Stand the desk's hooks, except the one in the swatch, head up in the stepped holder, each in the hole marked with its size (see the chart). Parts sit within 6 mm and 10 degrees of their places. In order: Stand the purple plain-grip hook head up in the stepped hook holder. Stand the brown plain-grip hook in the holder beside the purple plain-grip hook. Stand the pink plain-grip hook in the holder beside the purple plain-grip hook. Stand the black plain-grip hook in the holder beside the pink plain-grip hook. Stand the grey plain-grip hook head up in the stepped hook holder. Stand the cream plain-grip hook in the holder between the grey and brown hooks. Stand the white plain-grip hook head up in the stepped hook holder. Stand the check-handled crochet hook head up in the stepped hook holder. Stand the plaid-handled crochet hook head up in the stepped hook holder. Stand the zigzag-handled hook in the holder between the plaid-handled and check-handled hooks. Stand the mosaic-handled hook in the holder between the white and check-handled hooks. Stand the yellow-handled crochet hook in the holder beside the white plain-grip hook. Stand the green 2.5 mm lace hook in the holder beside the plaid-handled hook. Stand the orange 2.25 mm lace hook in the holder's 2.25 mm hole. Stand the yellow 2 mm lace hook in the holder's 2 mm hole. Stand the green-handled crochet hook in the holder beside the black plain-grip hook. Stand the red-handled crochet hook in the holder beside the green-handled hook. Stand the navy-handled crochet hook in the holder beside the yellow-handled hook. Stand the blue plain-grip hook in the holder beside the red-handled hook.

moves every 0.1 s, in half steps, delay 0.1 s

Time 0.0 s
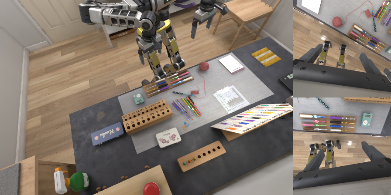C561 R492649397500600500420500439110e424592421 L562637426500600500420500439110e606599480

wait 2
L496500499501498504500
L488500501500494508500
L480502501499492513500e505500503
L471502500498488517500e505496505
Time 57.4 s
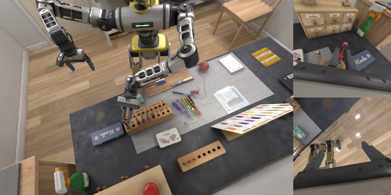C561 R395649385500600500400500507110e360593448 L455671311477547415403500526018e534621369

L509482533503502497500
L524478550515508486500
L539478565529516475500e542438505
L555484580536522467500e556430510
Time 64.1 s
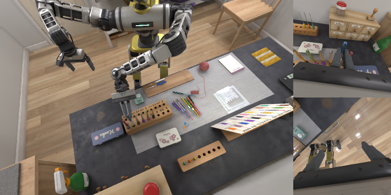C561 R395649385500600500400500507110e359592448 L462660314517549414402500481009e518607373

L502534500
L502536500
L500532500
L500520500
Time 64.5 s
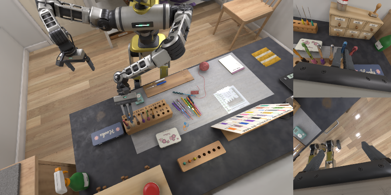C561 R395649385500600500400500507110e359592448 L462669314517548414402499481009e518612373

hold
hold
L500500500500500498510
L500500500500500498507
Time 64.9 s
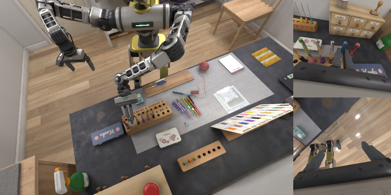C561 R395649385500600500400500507110e359592448 L462671314517548414402500481009e517613373

hold
hold
L498500502
L497492515e497486503
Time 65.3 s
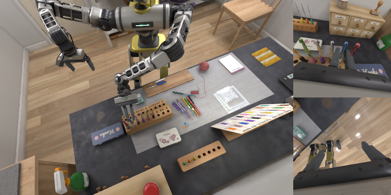C561 R395649385500600500400500507110e360592448 L462671314517548414402500481016e517613373

L495484532504502499500
L497480550517512492500
L502484563531524483500
L507490574540532479500
